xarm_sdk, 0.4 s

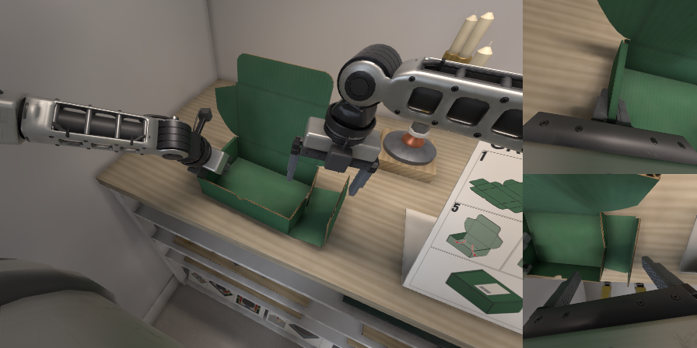R 426 46 131, 0 9 -100, 19 -98 -9, 109. L 469 302 26, 56 -5 -83, -10 -100 0, 9. Base. Head 24 48. Camera 110 31 476, 61 27 -74, 41 -91 0
right.set_servo_cartesian([426.3, 46.4, 131.5, -174.6, -0.9, 10.8])
right.set_gripper_position(843)
left.set_servo_cartesian([469.5, 302.0, 25.5, -180.0, -34.3, -5.5])
left.set_gripper_position(71)
base.move(0.0, 0.0, 0.0)
head.move(24.0, 47.9)

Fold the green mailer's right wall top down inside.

right.set_servo_cartesian([432.6, 37.9, 96.3, -169.5, 0.2, -5.5])
left.set_servo_cartesian([470.8, 303.8, 18.5, -179.9, -34.8, -5.6])
left.set_gripper_position(51)
head.move(23.8, 47.9)
